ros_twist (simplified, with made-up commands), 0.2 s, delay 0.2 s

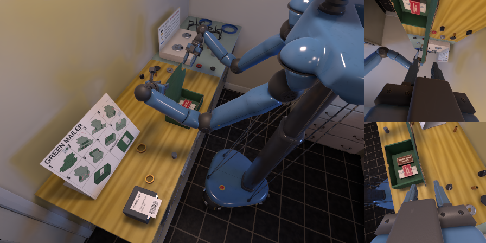R 601 -207 238, 17 64 -75, 98 -15 9, 44. L 606 137 324, 3 -87 -50, 100 2 3, 36. Base. Camera 224 821 1003, 22 -58 -79, -92 -39 3

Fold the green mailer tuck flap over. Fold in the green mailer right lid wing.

right_twist: {linear: {x: 0.006, y: 0.038, z: -0.057}, angular: {x: -0.04, y: 0.13, z: 0.15}}
right_gripper: {position: 0.039}
left_twist: {linear: {x: 0.000, y: -0.065, z: -0.034}, angular: {x: -0.01, y: 0.05, z: -0.04}}
left_gripper: {position: 0.029}
cmd_vel: {linear: {x: 0.000, y: 0.000}, angular: {z: 0.00}}
